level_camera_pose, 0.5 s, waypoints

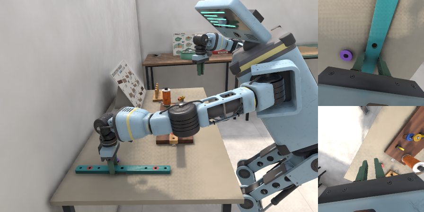R 238 406 1476, 0 100 -1, -74 -1 -67, 20. L -232 603 809, 0 100 0, -9 0 -100, 35. Base. Camera 617, -3 38 92, 100 7 0
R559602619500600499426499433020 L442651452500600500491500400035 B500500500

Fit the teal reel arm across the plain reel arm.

L444631454500600500491500400000
